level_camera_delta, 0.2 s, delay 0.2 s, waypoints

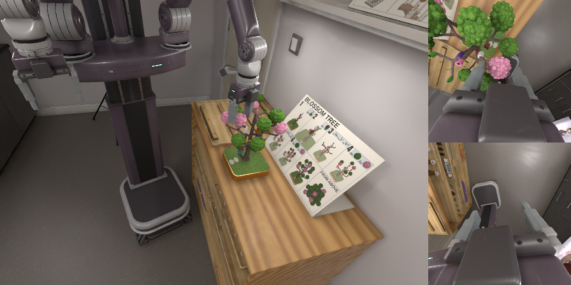R -396 315 519, 0 100 0, -87 0 -50, 94. L 114 415 637, -2 100 0, -78 -2 -63, 64. Base. Camera 701, 4 65 76, 100 -6 0

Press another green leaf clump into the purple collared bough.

R499500500500500500500 L504473524499499499500 B500500500
